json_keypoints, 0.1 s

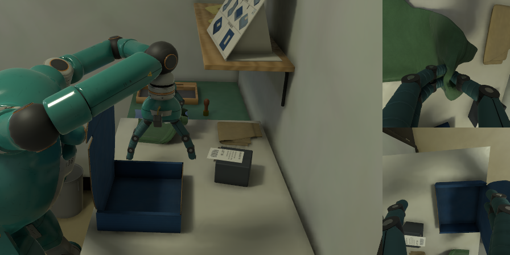R 450 -338 262, 0 0 -100, -100 3 0, 126, tips 0 -75 146, 12 74 147, -12 74 147. L 481 251 103, 34 -1 -94, 94 -9 34, 1, tips 0 13 144, 12 -5 146, -12 -5 146. Base. Camera 474 -1246 765, 4 90 -43, 100 -3 4
{"right": {"points": [449.5, -338.4, 382.2, 522.5, -340.9, 262.2, 376.5, -336.0, 262.2], "thumb": [0.0, -74.9, 145.6], "index": [11.5, 73.6, 146.7], "middle": [-11.5, 73.6, 146.7]}, "left": {"points": [440.3, 251.4, 215.8, 491.1, 249.6, 106.6, 471.5, 251.5, 99.5], "thumb": [0.0, 13.2, 144.4], "index": [11.5, -4.8, 145.8], "middle": [-11.5, -5.0, 145.7]}, "base": [0.0, 0.0, 0.000]}

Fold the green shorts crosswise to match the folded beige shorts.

{"right": {"points": [449.6, -338.4, 382.0, 522.6, -341.2, 262.0, 376.6, -335.9, 262.0]}, "left": {"points": [423.0, 252.7, 218.6, 476.7, 250.6, 110.9, 458.3, 252.5, 103.5], "thumb": [0.0, -10.2, 131.8], "index": [11.5, 14.2, 135.3], "middle": [-11.5, 13.3, 135.9]}, "base": [0.0, 0.1, 0.000]}
